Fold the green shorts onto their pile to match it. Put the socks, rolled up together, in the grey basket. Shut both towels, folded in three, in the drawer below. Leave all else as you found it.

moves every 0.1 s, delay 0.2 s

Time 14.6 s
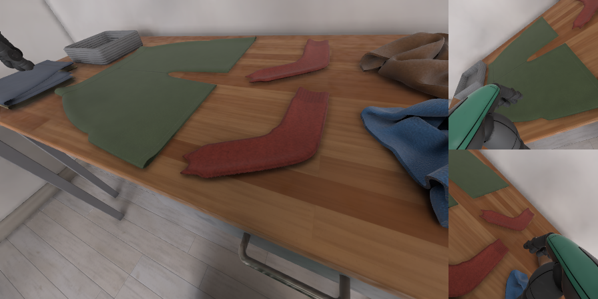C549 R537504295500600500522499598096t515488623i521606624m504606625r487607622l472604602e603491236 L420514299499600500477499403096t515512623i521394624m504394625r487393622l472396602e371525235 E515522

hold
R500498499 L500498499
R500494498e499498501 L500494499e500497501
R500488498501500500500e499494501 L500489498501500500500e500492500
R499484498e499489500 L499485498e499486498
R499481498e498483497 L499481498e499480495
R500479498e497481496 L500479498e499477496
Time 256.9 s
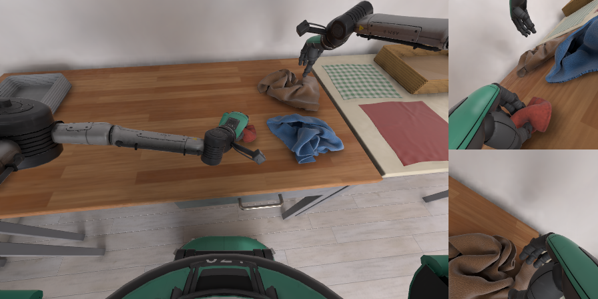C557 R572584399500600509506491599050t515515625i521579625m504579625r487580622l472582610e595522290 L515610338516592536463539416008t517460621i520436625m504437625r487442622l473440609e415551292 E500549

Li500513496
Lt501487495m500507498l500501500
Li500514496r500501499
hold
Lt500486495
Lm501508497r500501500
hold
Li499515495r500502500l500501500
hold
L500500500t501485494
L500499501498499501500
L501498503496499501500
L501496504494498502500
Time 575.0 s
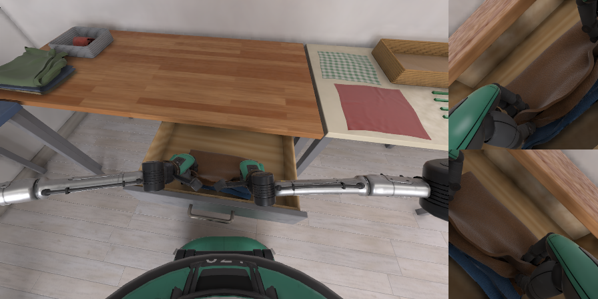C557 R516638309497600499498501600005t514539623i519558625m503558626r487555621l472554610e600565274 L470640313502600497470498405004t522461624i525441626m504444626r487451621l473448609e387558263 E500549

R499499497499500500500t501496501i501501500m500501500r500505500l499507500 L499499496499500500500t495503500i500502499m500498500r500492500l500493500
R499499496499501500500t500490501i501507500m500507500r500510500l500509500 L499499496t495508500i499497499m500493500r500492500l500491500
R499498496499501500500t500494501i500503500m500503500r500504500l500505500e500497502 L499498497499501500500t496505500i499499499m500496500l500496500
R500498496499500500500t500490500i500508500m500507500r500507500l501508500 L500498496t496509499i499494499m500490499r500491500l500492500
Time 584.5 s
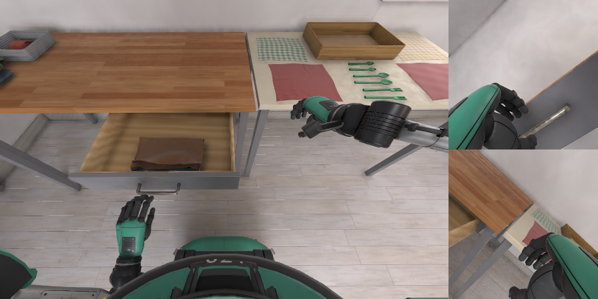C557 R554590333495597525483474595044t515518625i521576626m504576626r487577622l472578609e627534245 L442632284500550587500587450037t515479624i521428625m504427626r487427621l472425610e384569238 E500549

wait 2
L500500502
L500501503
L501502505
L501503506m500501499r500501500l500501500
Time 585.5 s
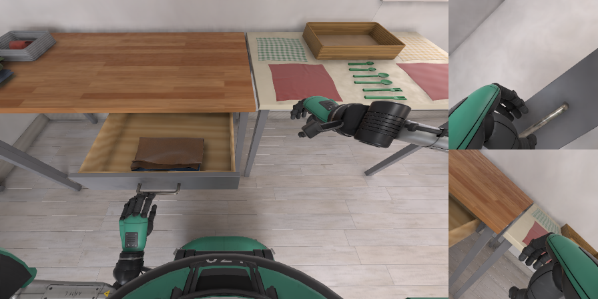C557 R554590333495597525483474595044t515518625i521576626m504576626r487577622l472578609e627534245 L442634287500550587500587450033t515477624i521429625m504429625r487428621l472425610e385570239 E500549

L501504508m500500501
L501504509t500501500r500501500l501501500
L501504509m500501500
L501504508
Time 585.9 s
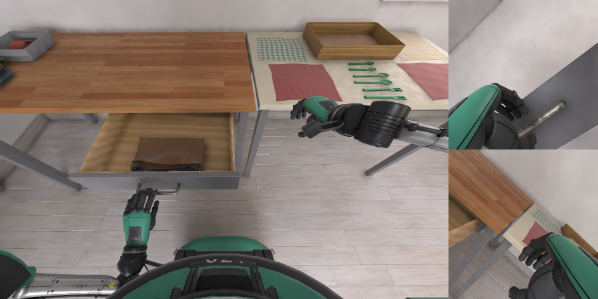C557 R554590333495597525483474595044t515518625i521576626m504576626r487577622l472578609e627534245 L443636291500550587500587450034t515478624i522429625m504428626r487428621l472426610e386571240 E500549

L501503507500499499500i499500500
L501503507t500501500
L501502505t500496500i500502500m500501500
L500501503t500499500i500501500m501500500
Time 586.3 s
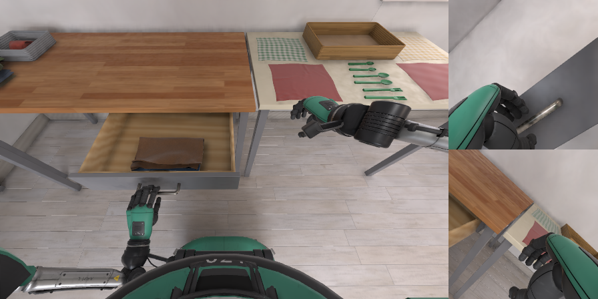C557 R554590333495597525483474595044t515518625i521576626m504576626r487577622l472578609e627534245 L443637294500550587501587450034t515478624i521429625m504429625r487429621l473426610e387572241 E500549

Lt500497500i500501500m500501500
L500500501t500502500i500499500m500499500
hold
hold
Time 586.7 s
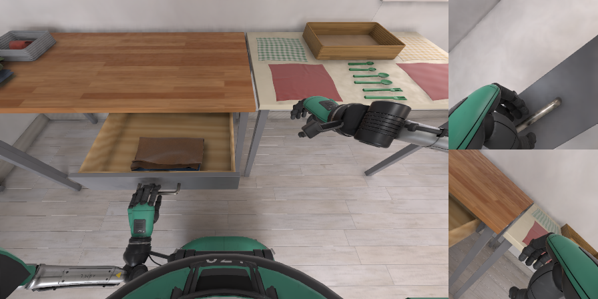C557 R554590333495597525483474595044t515518625i521576626m504576626r487577622l472578609e627534245 L443638295500550587501587450031t515476624i521430625m504430625r487429621l473426610e387573242 E500549

Lt500498500i500502500m500503500r500502500l500502500
Lt500496500i500504500m500505500r500505500l500504500
Li500504500
Lt500496500i500505500m500504500r500505500l500505500
Li500503500
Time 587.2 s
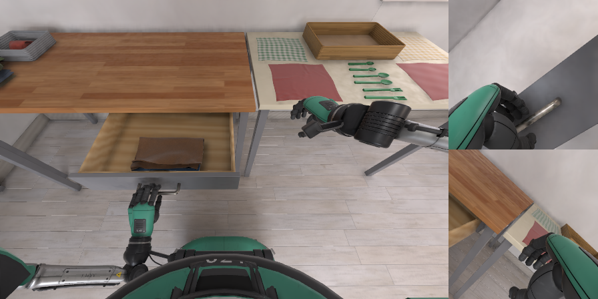C557 R554590333495597525483474595044t515518625i521576626m504576626r487577622l472578609e627534245 L443638295500550587501587450027t515475624i521432625m504432625r487432621l473429610e387573242 E500549

Lt500498500m500501500
Lt500491498i500505499m500503499
Lt499500500i500501500m500501500
Lt500495499i500503499m500502500r500505500l500506500
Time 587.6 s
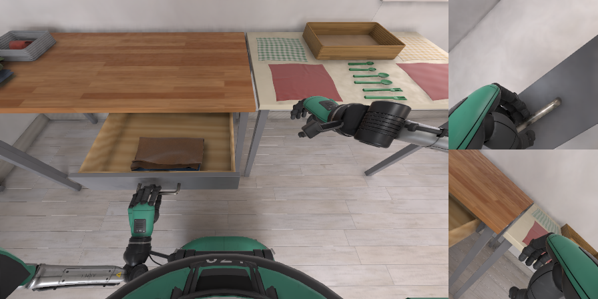C557 R554590333495597525483474595044t515518625i521576626m504576626r487577622l472578609e627534245 L443638295500550587501587450022t515472624i521435625m504435625r487435621l473433610e387573242 E500549

Lt500502501i500500501r500502500l500503500
Lt500498501i500503501m500504501r500505500l500506500
Lm500504500r500505500l500506500
Lt500497501i500506500m500505500
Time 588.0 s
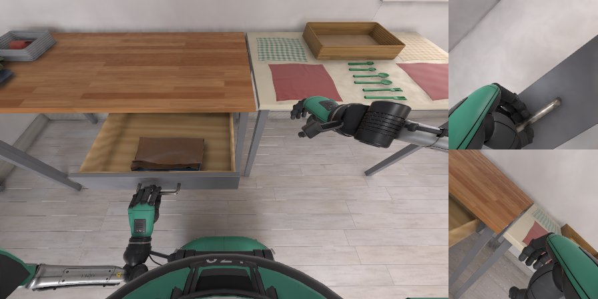C557 R554590333495597525483474595044t515518625i521576626m504576626r487577622l472578609e627534245 L443638295500550587501587450015t515468624i521438625m504437625r487438621l473437610e387573242 E500549

Lt500495500i500507500m500506500r500505500l500506500
Lt500495500i500507500m500505500r501500500l500505500
Lt500498500i500502500m500506500r500499500
Lt501487496i499508497m500503498r500503499l500503499
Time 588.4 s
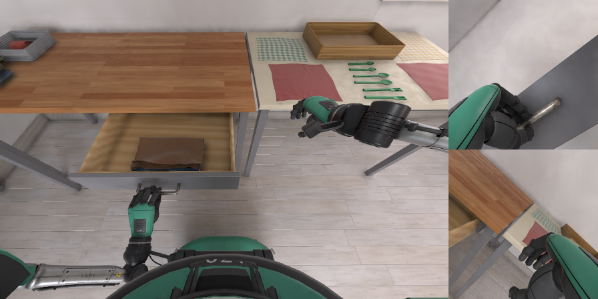C557 R554590333495597525483474595044t515518625i521576626m504576626r487577622l472578609e627534245 L443638295500550587501587450008t515466625i521443626m504442626r487442622l472443610e387573242 E500549

Lt503475489i499515493m500506496
Lt504466483i498520490m501508494r501505498
Lt504468484r501505498l501501500
Lt503468484m501509496r501505498
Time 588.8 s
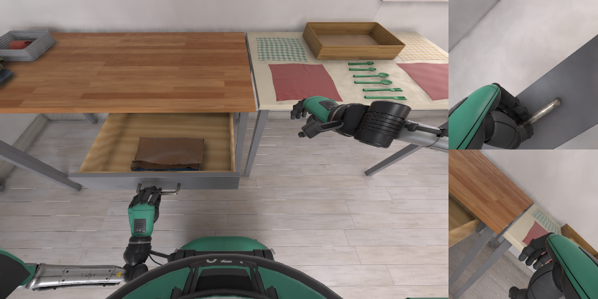C557 R554590333495597525483474595044t515518625i521576626m504576626r487577622l472578609e627534245 L443638296499550587501587450003t515463624i522445626m504445625r487443622l472447609e387573242 E500549

Li493518492l501502499
Lm500507497
hold
hold
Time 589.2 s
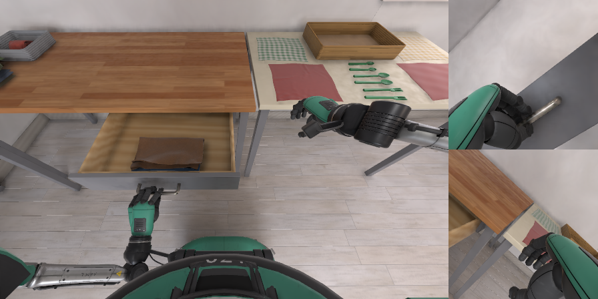C557 R554590333495597525483474595044t515518625i521576626m504576626r487577622l472578609e627534245 L443638296499550587501587450001t516462624i524447625m505446625r488444621l473447609e387573242 E500549

Lm500508496l501501500
L500498499
L500498502
L500498506
L500498510
L500498513
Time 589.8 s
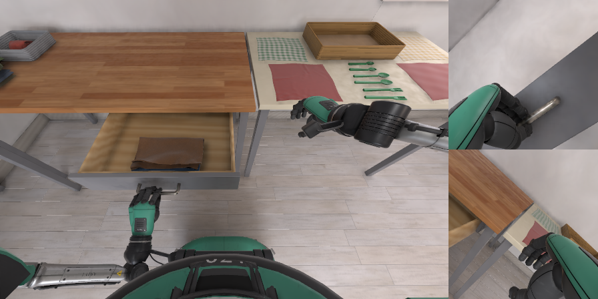C557 R554590333495597525483474595044t515518625i521576626m504576626r487577622l472578609e627534245 L443638297499550586500586450000t515461624i520447625m504447624r488445621l472447609e387573242 E500549

L500496516m500502499l501503499
L500495518t505470485
L500495519
L500495518500500500500
